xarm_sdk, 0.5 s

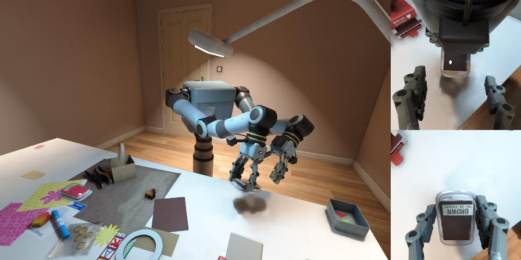R 715 -190 89, 14 -34 -93, -99 -6 -13, 59. L 707 -101 107, 11 -76 -64, -99 -5 -11, 84. Camera 1111 -517 448, -88 35 -33, 37 93 1
right.set_servo_cartesian([714.8, -189.6, 89.4, -172.2, -20.3, -89.0])
right.set_gripper_position(485)
left.set_servo_cartesian([707.3, -101.1, 106.6, -170.3, -49.9, -94.4])
left.set_gripper_position(686)

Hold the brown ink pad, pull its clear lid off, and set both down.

right.set_servo_cartesian([714.9, -185.4, 89.6, -172.0, -20.4, -88.7])
right.set_gripper_position(446)
left.set_servo_cartesian([707.1, -101.0, 106.6, -170.2, -49.8, -94.4])
